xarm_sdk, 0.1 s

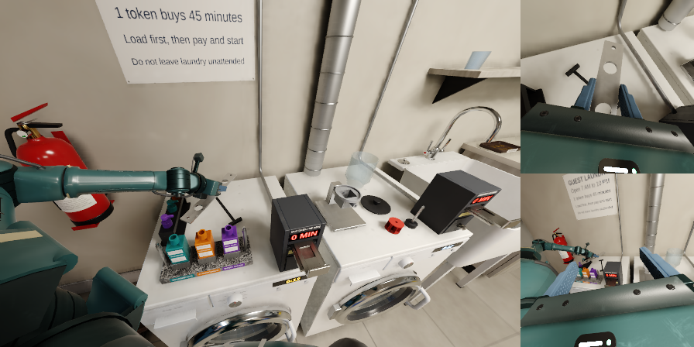R 250 -241 536, 59 80 -7, 81 -59 6, 110. L 513 402 175, 75 3 -66, 3 -100 -1, 41. Base. Head 25 34. Camera 110 37 593, 75 35 -56, 42 -91 0
right.set_servo_cartesian([250.0, -241.1, 536.3, 138.1, -84.6, 95.7])
right.set_gripper_position(850)
left.set_servo_cartesian([512.8, 402.2, 174.9, -179.3, -48.9, 1.2])
left.set_gripper_position(318)
base.move(0.0, 0.0, 0.0)
head.move(24.9, 34.4)

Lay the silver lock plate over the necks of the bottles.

right.set_servo_cartesian([249.9, -241.2, 536.2, 138.0, -84.6, 95.8])
left.set_servo_cartesian([485.4, 383.8, 178.3, -179.7, -48.4, -12.8])
left.set_gripper_position(219)
base.move(-0.1, -0.1, 0.0)
head.move(24.8, 34.4)
